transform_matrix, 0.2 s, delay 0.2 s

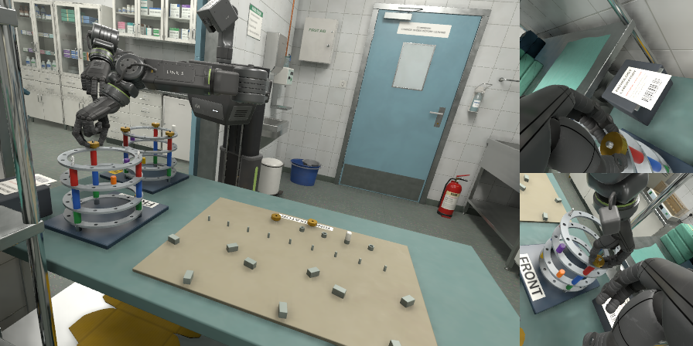R 558 53 259, 0 0 -100, 62 78 0, 30, tips 13 18 105, 20 61 105, 5 61 105, -8 34 55, -18 33 50. L 640 187 182, 0 0 -100, -100 9 0, 18, tips 14 -24 104, 20 -54 105, 5 -54 104, -8 -34 52, -17 -33 47. Base. Camera 925 946 400, -74 -58 -33, -65 75 13
right matrix: -0.782 0.624 -0.001 0.558 0.624 0.782 -0.003 0.053 -0.001 -0.003 -1.000 0.259; gripper: 0.030; thumb: 0.013 0.018 0.105; index: 0.020 0.061 0.105; middle: 0.005 0.061 0.105; ring: -0.008 0.034 0.055; little: -0.018 0.033 0.050
left matrix: -0.085 -0.996 -0.002 0.640 -0.996 0.085 -0.004 0.187 0.004 0.002 -1.000 0.182; gripper: 0.018; thumb: 0.014 -0.024 0.104; index: 0.020 -0.054 0.105; middle: 0.005 -0.054 0.104; ring: -0.008 -0.034 0.052; little: -0.017 -0.033 0.047
base: 0.000 0.000 0.000

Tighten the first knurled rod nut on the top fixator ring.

right matrix: -0.782 0.624 0.000 0.558 0.624 0.782 -0.003 0.054 -0.002 -0.003 -1.000 0.259; index: 0.020 0.060 0.105; ring: -0.008 0.034 0.054; little: -0.017 0.033 0.050
left matrix: -0.318 -0.948 -0.004 0.640 -0.948 0.318 -0.003 0.187 0.004 0.002 -1.000 0.180; gripper: 0.003; thumb: 0.016 -0.054 0.091; index: 0.018 -0.040 0.100; middle: 0.005 -0.042 0.099; ring: -0.008 -0.034 0.049; little: -0.017 -0.033 0.044
